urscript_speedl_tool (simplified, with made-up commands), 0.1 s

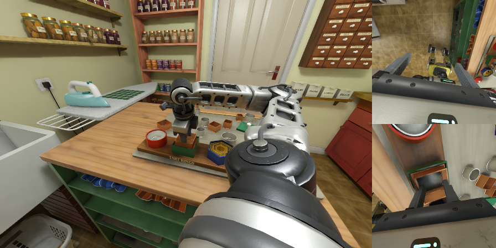R 3 296 405, 8 97 25, 30 -26 92, 44. L -367 -71 -70, 0 100 0, 51 0 86, 110. Base. Head -59 30. Camera 385, 0 49 87, 100 0 0

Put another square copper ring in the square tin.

right: speedl(in_tool([0.001, -0.014, 0.051, 0.00, 0.00, 0.00]), a=5)
right: rq_move(151)
left: speedl(in_tool([0.000, 0.000, 0.000, 0.00, 0.00, 0.00]), a=5)
left: rq_move(0)
set_base([0.000, 0.000, 0.00])
set_head([0.00, 0.00])
